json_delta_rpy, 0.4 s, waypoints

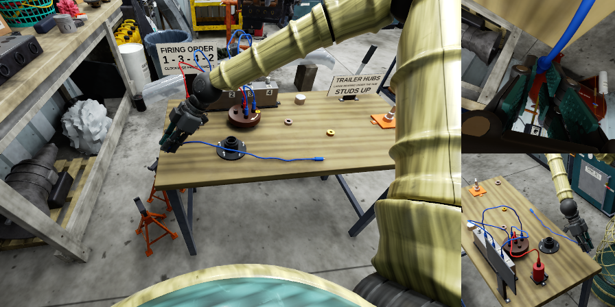R 677 21 131, -1 63 -78, -100 -8 -6, 15. Base. Camera 128 -24 619, 66 -20 -72, -29 -96 0

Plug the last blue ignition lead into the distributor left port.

{"arm": {"position": {"x": 56.8, "y": -67.1, "z": 67.3}, "rotation": {"roll": -22.7, "pitch": -4.6, "yaw": 13.7}, "grip": 0.00}}
